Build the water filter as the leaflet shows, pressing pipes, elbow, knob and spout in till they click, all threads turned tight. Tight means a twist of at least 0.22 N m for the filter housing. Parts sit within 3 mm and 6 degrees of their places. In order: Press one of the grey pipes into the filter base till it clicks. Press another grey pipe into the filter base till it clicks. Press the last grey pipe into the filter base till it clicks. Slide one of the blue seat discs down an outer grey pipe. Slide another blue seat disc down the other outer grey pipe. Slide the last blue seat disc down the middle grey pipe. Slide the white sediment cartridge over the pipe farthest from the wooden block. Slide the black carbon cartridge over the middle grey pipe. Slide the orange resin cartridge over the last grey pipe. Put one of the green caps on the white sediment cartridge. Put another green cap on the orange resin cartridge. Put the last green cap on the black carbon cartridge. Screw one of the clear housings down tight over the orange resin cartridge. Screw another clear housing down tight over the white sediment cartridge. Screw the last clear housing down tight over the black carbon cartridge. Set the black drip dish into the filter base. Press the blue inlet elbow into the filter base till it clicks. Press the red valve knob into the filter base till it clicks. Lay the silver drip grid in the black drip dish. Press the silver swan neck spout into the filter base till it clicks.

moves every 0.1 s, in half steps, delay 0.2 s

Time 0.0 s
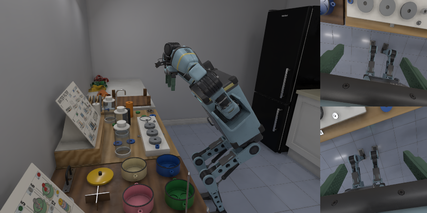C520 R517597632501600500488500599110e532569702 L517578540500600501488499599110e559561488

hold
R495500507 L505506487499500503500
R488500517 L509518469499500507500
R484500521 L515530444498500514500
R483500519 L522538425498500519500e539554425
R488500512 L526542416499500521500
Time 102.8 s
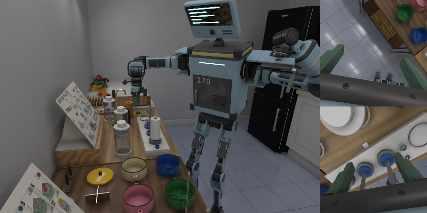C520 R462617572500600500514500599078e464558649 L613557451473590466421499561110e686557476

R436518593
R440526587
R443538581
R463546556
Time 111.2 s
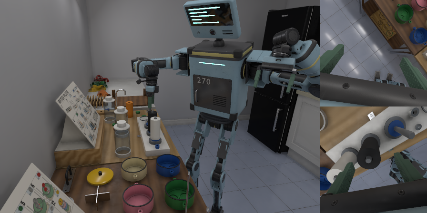C520 R487611556500600501515500599078e461559628 L613557450473590466421499561110e686557476

R451524592
R451524592
R452524594
R452524594
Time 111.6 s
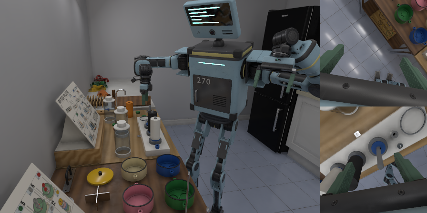C520 R475615579500600500515500599078e467556657 L613557451473590466421499561110e686557476

R450524595500500500500
R450524595
R450524595
R452524594e548484557
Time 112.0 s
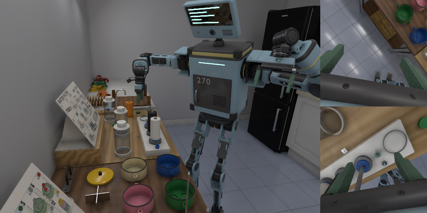C520 R466619596500600500514500599078e474553672 L613557451473590466421499561110e686557476

R452524594
R451524592
R452526594
R452524594
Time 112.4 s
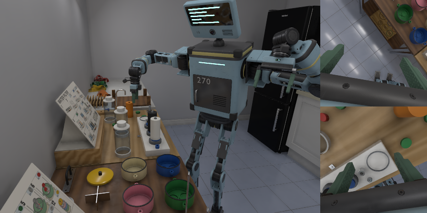C520 R455624616500600500515500599078e485549684 L613556451473590466421499561110e686557476

R453522591
R459518580e518498514
R470516561e511504508
R480510536
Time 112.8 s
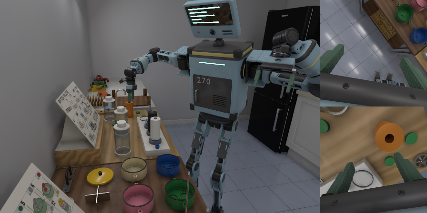C520 R443630639500600500515500599078e492546691 L613557451473590466421499561110e686557476

R492502515
hold
hold
hold
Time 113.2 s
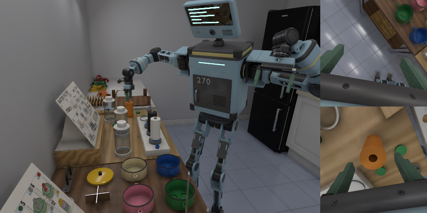C520 R440632646500600500515500599078e493546692 L613556451473590466421499561110e686557476

R501518497
R502536495
R503546496
R501546497
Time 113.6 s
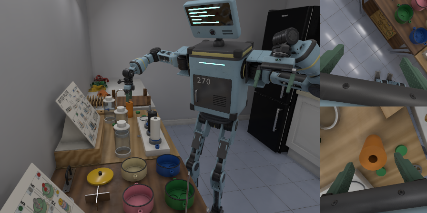C520 R440635645500600500515500599078e492546691 L613557451473590466421499561110e686557476

R500544500
R500536500
R500522500
hold
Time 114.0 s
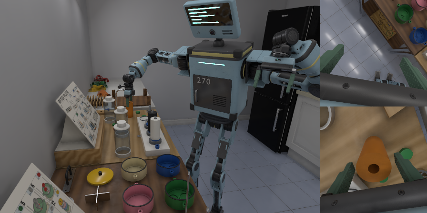C520 R440645645500600500515500599078e488548688 L613557451473590466421499561110e686557476

hold
R500498500500500500473
hold
R500500500
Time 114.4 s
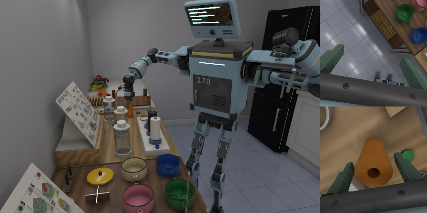C520 R440646645500600500515500599076e488548688 L613557451473590466421499561110e686557476

hold
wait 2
R501474497
R505446491500498500500
R516424474500494500500e522492518
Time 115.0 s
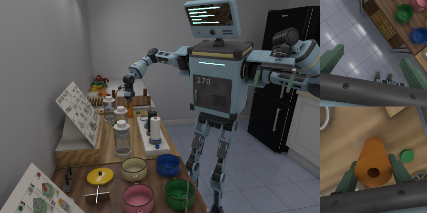C520 R441645645500600500515500599056e489547688 L613557451473590466421499561110e686557476

R530416452500490500500e519496515
R541422433500486500500e507498505
R549436423500484500500e496502495
R551442418500482500500
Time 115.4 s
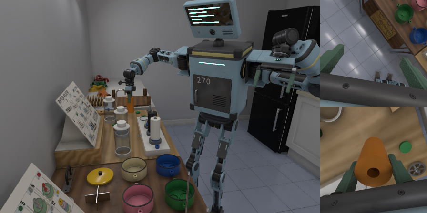C520 R445629638500600500509500600056e492546691 L613556451473590466421500561110e686557476

R549442418500482500500
R551440418499482498500
R549442418499482498500
R550442416500482500500
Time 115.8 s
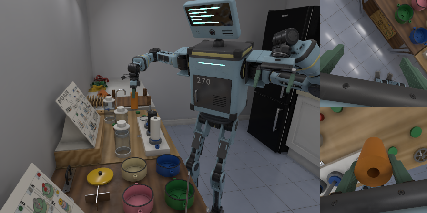C520 R455617622499600500497500600056e490547689 L613556451473590466421500561110e686557476

R551442418500484500500
R551442418499484498500
R551442418497482499500
R551440418500482500500
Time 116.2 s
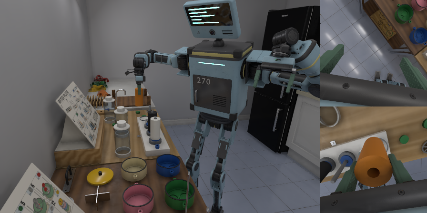C520 R466605605500600501484499599056e481549680 L613557451473590466421500561110e686557476

R553442417500482500500e447504408
R551450418500482500500
R549464423500484500500
R535500448499488498500
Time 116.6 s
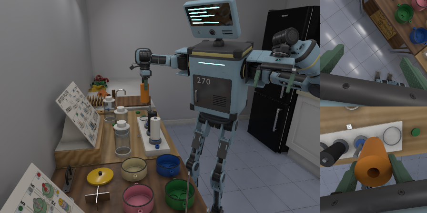C520 R478591585500600500470500595056e467551656 L613556451473590466421500561110e686557476

R516530474
R504528494
R500510500
hold
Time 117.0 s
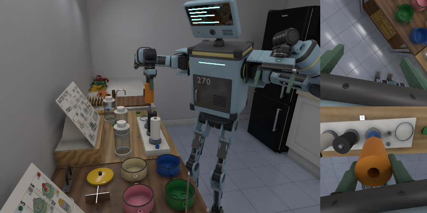C520 R484591575500600500463500593056e464553648 L613557450473590466421499561110e686557476

hold
R502510499
R502520499
R500524500
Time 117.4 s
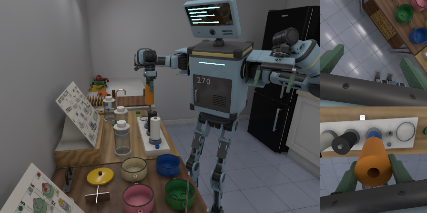C520 R484593575500600500463500593056e464553648 L613557451473590466421499561110e686557476

R500524500
R500530500
R500542500
R500560500
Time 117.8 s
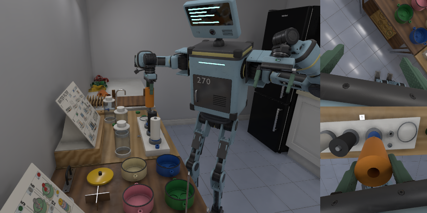C520 R485598575500600500463500593056e464555648 L613557451473590466421499561110e686557476

R501572502
R501578502
R500578500501500502500
R500572500e500516496
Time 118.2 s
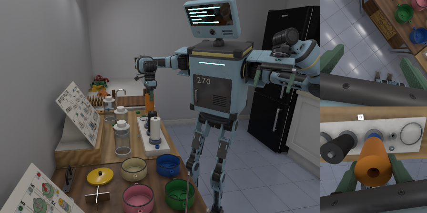C520 R485610575500600500463500593056e464558649 L613557451473590466421499561110e686557476

R500560500
R500542500
R501526502
R501512502
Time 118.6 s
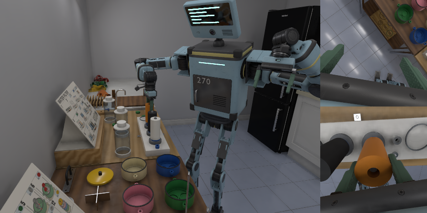C520 R485626575500600500463499593056e465563649 L613557451473590466421499561110e686557476

hold
hold
hold
R500500500
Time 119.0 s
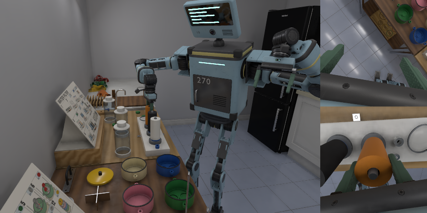C520 R485629575500600500463500593056e465564649 L613557451473590466421499561110e686557476

hold
hold
hold
R500498500
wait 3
R500498500500500500522
R500500500
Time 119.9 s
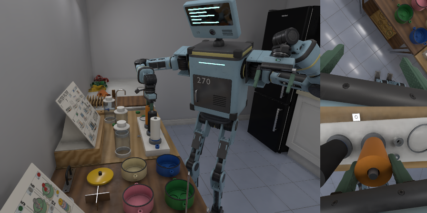C520 R485629575500600500463500593056e465564648 L613557451473590466421499561110e686557476

hold
hold
hold
R500486500
R503462501
